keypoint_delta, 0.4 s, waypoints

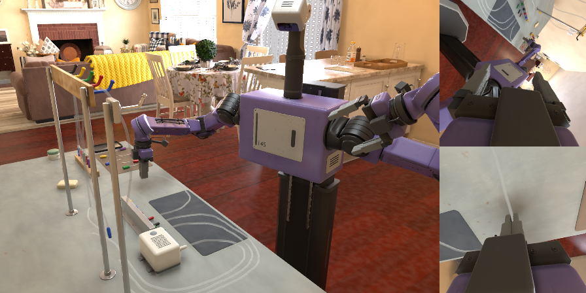R -311 623 1350, -5 100 1, -51 -4 86, 5. L 302 271 828, -63 54 56, -59 -80 11, 94. Base. Camera 674, 0 35 94, 100 0 0

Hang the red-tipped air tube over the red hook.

R534345457451495509444488489 L500500500 B500500500
